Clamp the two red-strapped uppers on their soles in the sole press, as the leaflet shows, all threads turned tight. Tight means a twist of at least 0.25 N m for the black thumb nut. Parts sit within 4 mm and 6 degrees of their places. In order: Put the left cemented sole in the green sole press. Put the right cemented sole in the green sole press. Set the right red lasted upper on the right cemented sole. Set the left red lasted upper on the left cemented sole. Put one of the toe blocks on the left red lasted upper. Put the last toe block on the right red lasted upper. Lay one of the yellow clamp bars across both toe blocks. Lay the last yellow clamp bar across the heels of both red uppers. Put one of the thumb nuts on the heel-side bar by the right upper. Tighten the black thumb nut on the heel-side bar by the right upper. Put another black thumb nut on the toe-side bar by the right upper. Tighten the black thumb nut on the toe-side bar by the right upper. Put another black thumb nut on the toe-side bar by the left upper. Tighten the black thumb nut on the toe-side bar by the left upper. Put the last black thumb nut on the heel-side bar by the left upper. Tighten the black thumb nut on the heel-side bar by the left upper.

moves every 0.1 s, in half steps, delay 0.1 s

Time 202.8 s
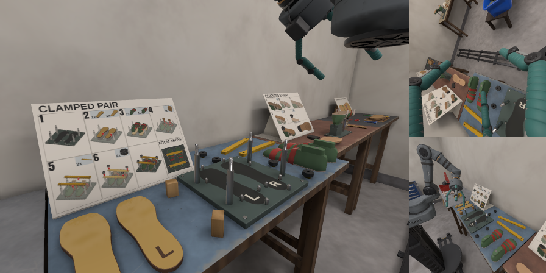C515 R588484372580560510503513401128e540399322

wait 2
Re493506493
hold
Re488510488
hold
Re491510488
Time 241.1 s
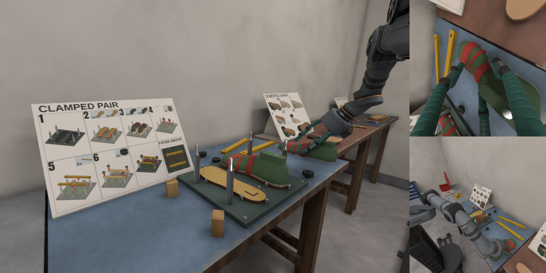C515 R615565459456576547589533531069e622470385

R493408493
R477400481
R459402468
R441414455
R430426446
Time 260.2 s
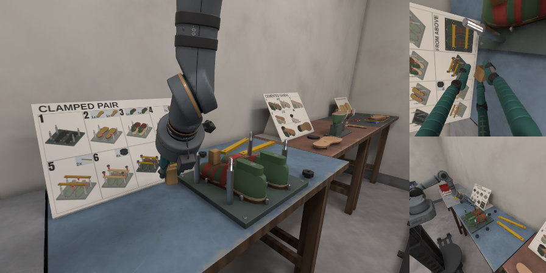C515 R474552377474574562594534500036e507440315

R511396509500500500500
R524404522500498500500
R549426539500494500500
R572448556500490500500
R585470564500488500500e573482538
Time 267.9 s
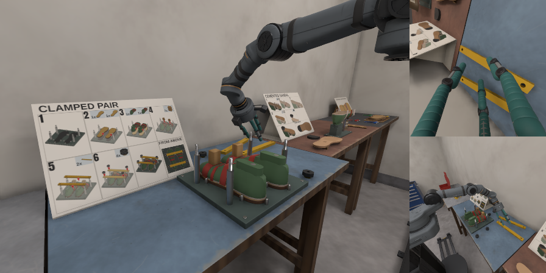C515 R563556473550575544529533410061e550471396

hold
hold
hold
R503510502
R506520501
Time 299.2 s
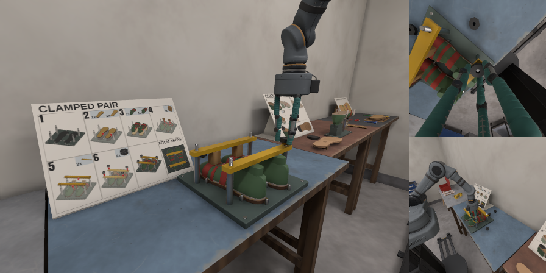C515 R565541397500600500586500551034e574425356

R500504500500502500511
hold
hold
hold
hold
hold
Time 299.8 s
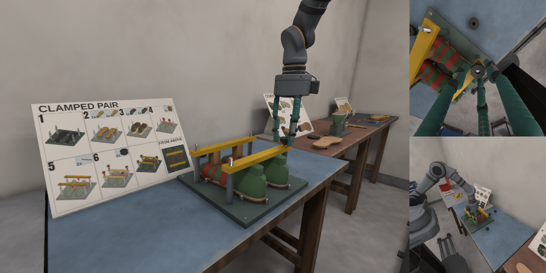C515 R565541397500600500587500550046e574426356

R499500502500474500500
R499500502500426500500
R500500500500394500500
R500500500502386501500e503500495
R500500500502386501500
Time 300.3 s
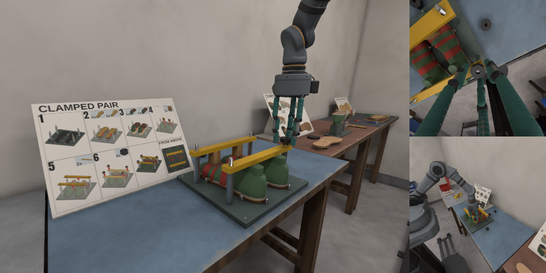C515 R565541397500600500545500589046e574425356

R501498498500386500500
R500498500500384500500
R499500502500384500500
R500502500500386500500e501502498
R501500498500386500500
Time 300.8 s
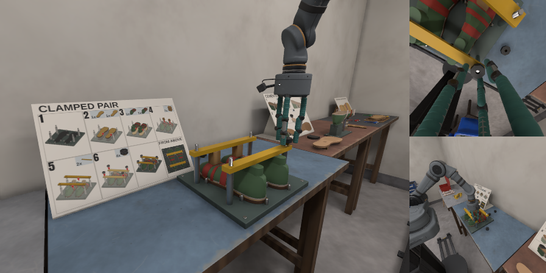C515 R565541397499600500442500581046e574425357

R501500498500384500500
R502500501500384500500
R499500502500386500500
R499500502500386500500e500502500
R500500500500384500500
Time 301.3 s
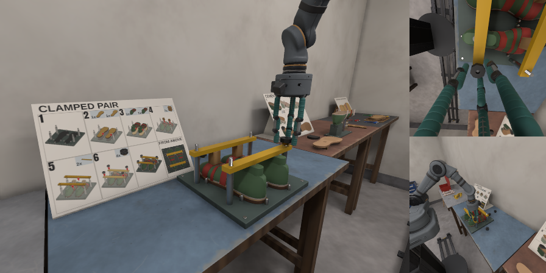C515 R565541397499600500401499486046e574424357

R501500498500384500500
R500500500500386500500
R499500502500386500500
R500500500500384500500e500502500
R501500498500384500500
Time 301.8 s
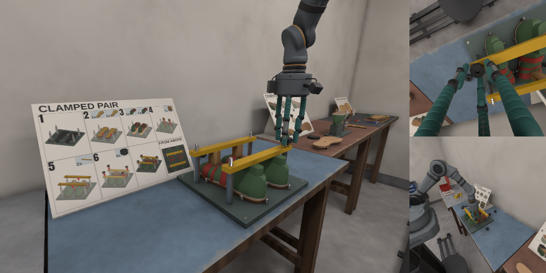C515 R565541397499600500467499406046e574424358

R501500498500386500500
R499500502502386501500
R499500502502386501500e502500497
R500500500500384500500
R501500498501410498500
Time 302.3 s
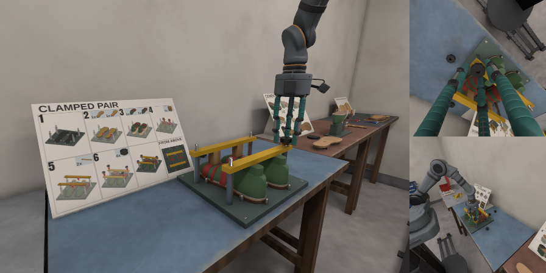C515 R565541397499600500568501427046e574423358

R500500500501458498500
R500500500500490500500
hold
hold
hold
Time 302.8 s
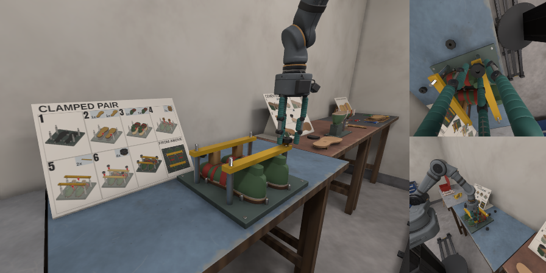C515 R565541397499600500587501451046e573423358

R500500500500500500482
hold
hold
hold
R498500499
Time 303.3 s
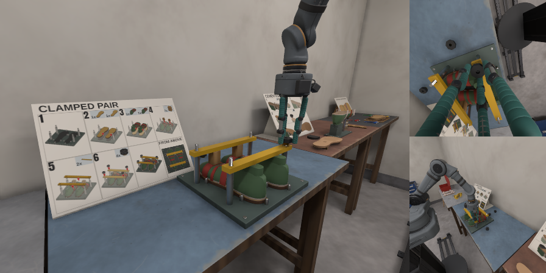C515 R565541397499600500587501451036e574423358

hold
hold
hold
R498500499500528500500
R498500499500574500504
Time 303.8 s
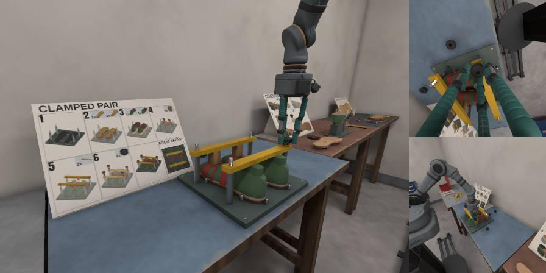C515 R565541397499600500583500444035e573423358

R498500499500604500500
R498500499500614500500
R498500499499616502500e503504495
R498500499499616502500
R498500499500616500500
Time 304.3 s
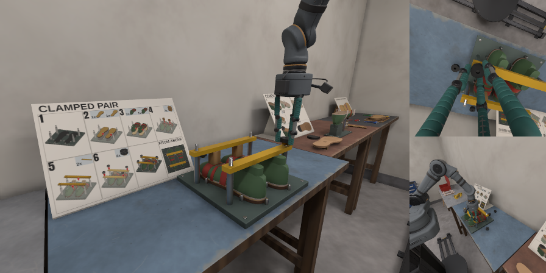C515 R566541397500600500494500400035e574424358

R497500501499616502500
R497500501499616502500e503508499
R497500501499616502500
R497500501499616502500
R497500501499616502500
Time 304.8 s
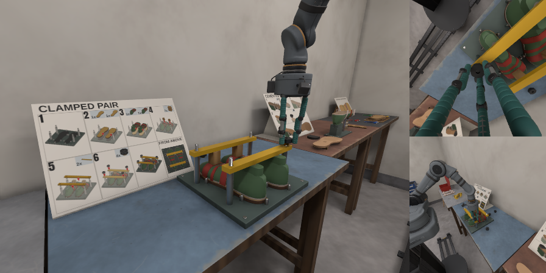C515 R565541397500600500408500460035e574424358

R499500502500616500500
R499500502500616500500
R499500502501614503500e506506494
R499500502500614500500
R500500500500616500500
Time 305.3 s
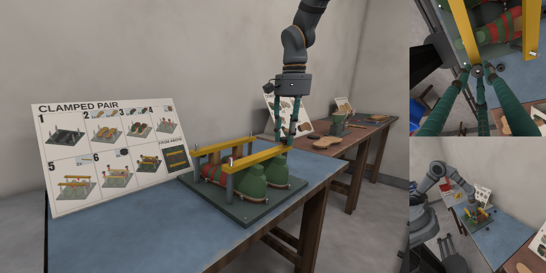C515 R565541397500600500422500562035e574425357

R500500500502616501500
R500500500500616500500
R500500500500616500500
R500500500500614500500e504506490
R500500500500614500500
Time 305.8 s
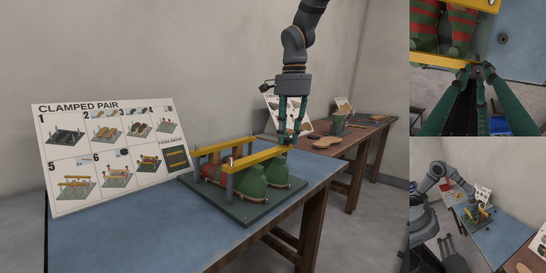C515 R565541397500600500520500598035e574425357

R500500500500616500500
R500500500500616500500
R501500498500588500500
R501500498500542500500
hold
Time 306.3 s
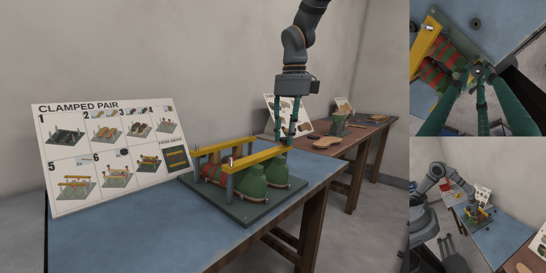C515 R565541397500600500586500551035e574425356

hold
R501500498500500500511
hold
hold
hold
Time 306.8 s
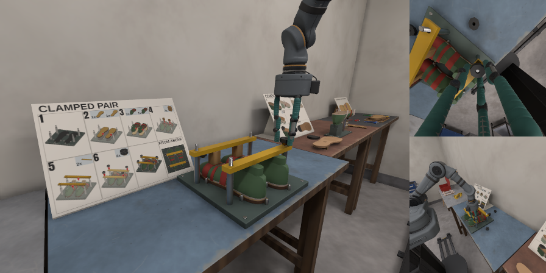C515 R565541397500600500586500550046e574425356

R499500502500492500500
R499500502500452500500
R500500500500408500500
R500500500500388500500e501500498
R500500500500386500500
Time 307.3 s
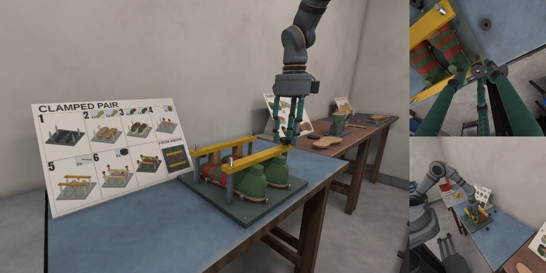C515 R565541397500600500545500589046e574425356

R500500500500384500500
R499500502500384500500
R499498502500386500500e500502500
R500498500500386500500
R501500498502384501500
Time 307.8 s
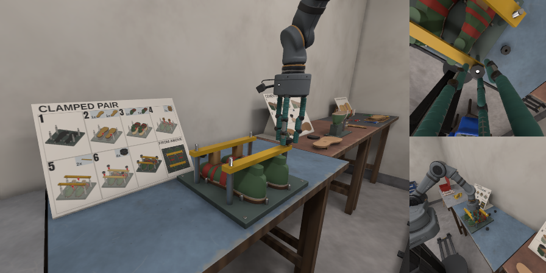C515 R565541397500600500442500581046e574425357

R500500500499384502500
R502500501500386500500
R500500500500386500500e501504498
R500500500500386500500
R501500498500384500500
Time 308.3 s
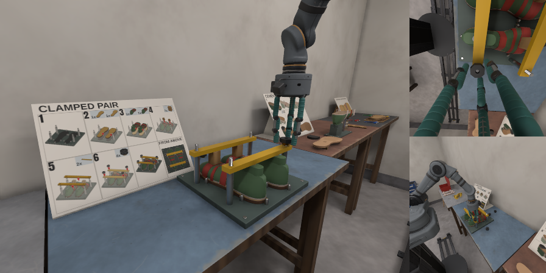C515 R565541397499600500401499486046e574425357

R500500500500384500500
R499500502500386500500
R500500500500386500500
R501500498500384500500e501500498
R500500500500384500500
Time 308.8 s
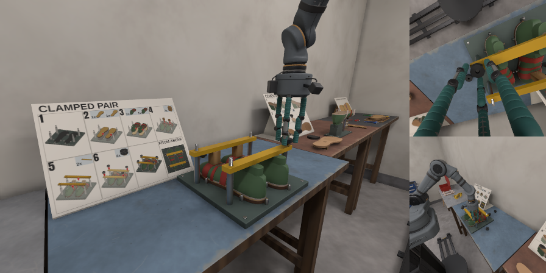C515 R565541397499600500467500406046e574424358

R500500500500386500500
R499500502500386500500
R500500500500386500500e500502500
R500498500500386500500
R501498498502392501500
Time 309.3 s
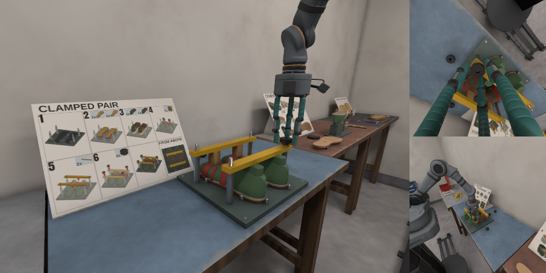C515 R565541397499600499568500427046e573423358

R502500501502432501500
hold
hold
hold
R498500499500500500482
hold
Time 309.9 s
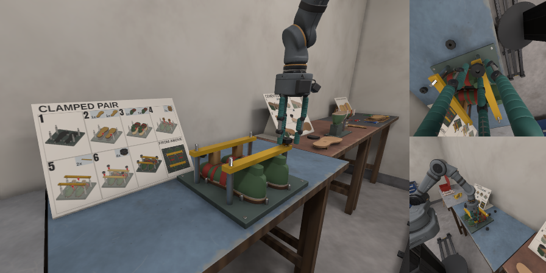C515 R565541397499600500587501450046e574423359

R500500500
hold
hold
hold
hold
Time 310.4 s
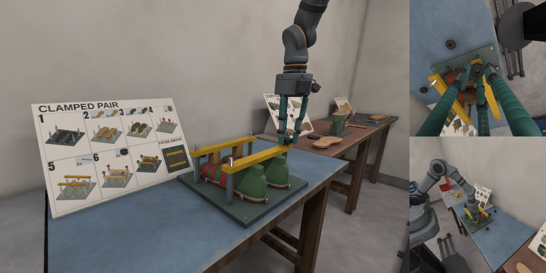C515 R565541397499600500587501450035e574423359

hold
R499500502500526500500
R499500502500572500500
R499500502500604500500
R499500502498614499500e500506496
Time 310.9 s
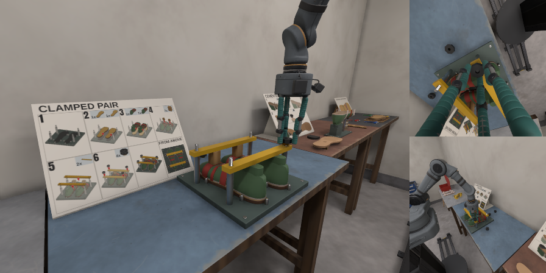C515 R565541397499600500564501423035e573423359

R499500502498616499500
R499500502500616500500
R499500502500614500500
R500500500500614500500
R500500500499616502500e504508498
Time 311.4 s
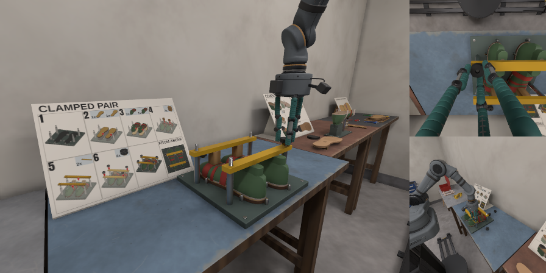C515 R565541397500600500462500408035e573423358

R500500500499616502500
R500500500500614500500
R500500500499616502500
R500500500499616502500
R500500500500616500500
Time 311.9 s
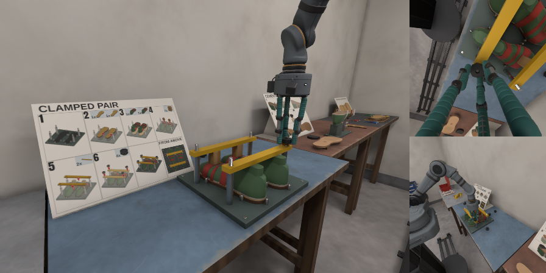C515 R565541397500600500400500492035e574424357

R500500500499616502500e505508496
R501500498499614502500
R501500498500614500500
R498500499500616500500
R498500499500616500500
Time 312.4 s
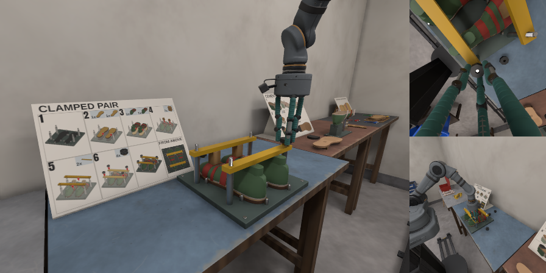C515 R565541397500600500447500584035e574425357

R498500499500614500500
R498500499500614500500e501504494
R498500499499616502500
R498500499499616502500
R498500499499616502500
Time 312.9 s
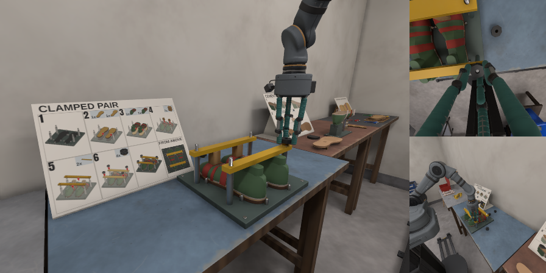C515 R566541397500600500550500586035e574425356

R498500499499588502500
R498500499499542502500
hold
R498500499499502502504
hold
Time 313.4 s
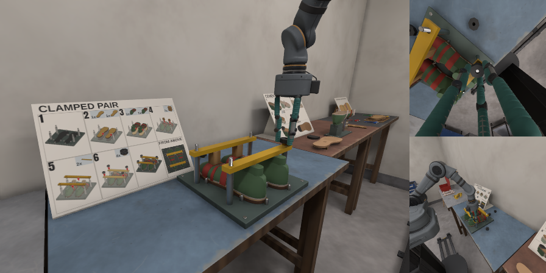C515 R566541397500600500586500550035e574425357

hold
hold
hold
R498500499500500500511
hold
hold
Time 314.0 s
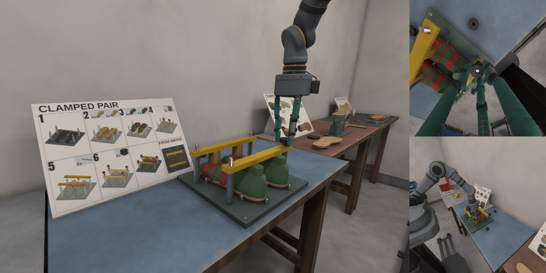C515 R565541397500600500587500550042e574425356

hold
R501500503499474502500
R500500500499426502500e504502498
R500500500500396500500
R500500500500386500500
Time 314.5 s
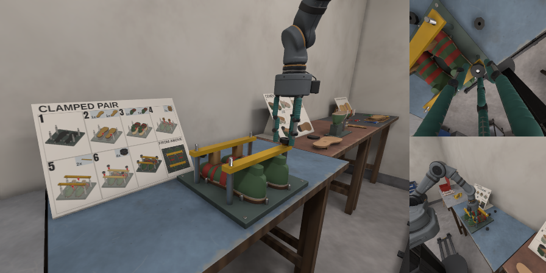C515 R565541397499600499563501577046e574426356

R500500500502384501500
R500500500502384501500
R502498501500386500500e502502497
R500500500500386500500
R500500500500384500500
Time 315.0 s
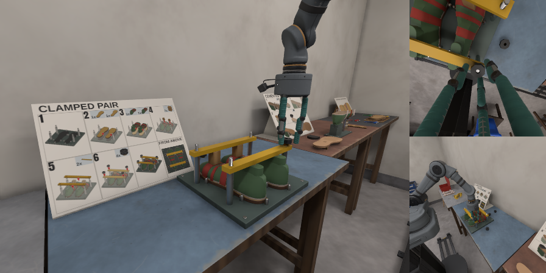C515 R565541397499600500461500592046e574425357

R500500500500384500500
R500500500500386500500
R500500500500386500500
R500500500500386500500e500502500
R502500501500386500500
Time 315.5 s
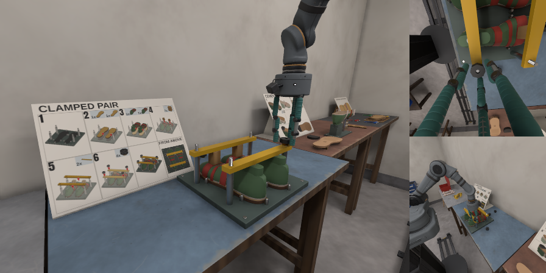C515 R565541397500600500400500508046e574424357

R500500500500384500500
R500500500500384500500
R500500500500386500500e500498500
R500500500500386500500
R500500500500384500500
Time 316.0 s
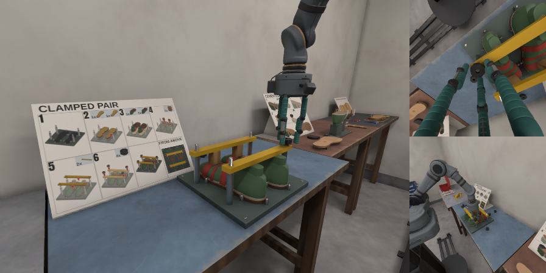C515 R565541397500600500447500415046e574424358

R500500500500384500500e500498500
R500500500500386500500
R500498500500386500500
R500498500500384500500e500500500
R500500500500384500500
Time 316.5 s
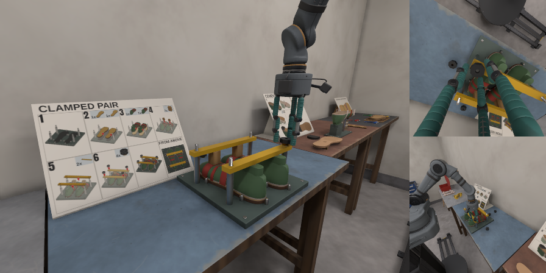C515 R565540397499600500551500414046e573423358

R500500500500412500500
R500500500500458500500
hold
hold
R500500500500502500482
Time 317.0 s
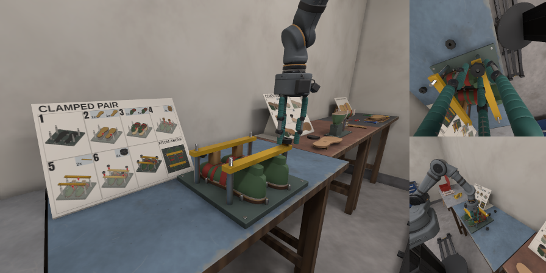C515 R565541397499600500587500451046e573423359

hold
hold
hold
hold
hold
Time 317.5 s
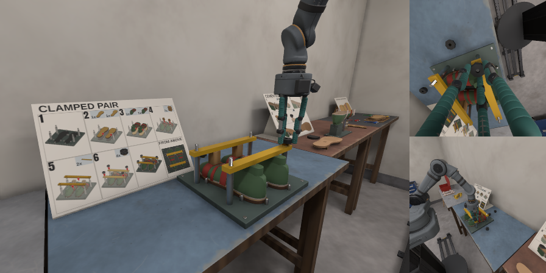C515 R565541397499600500587500450035e573423359

R500500500500508500500
R500500500500548500500
R500500500500592500500
R500500500500610500500
R500500500500614500500e502504492
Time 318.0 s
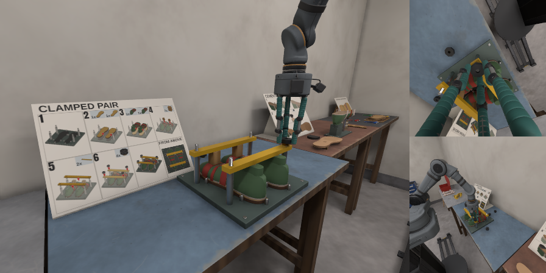C515 R565541397499600500555500417035e573423359

R500500500500616500500
R501500498500616500500
R500500500498614499500
R500500500498614499500
R498500499500616500500e500506496
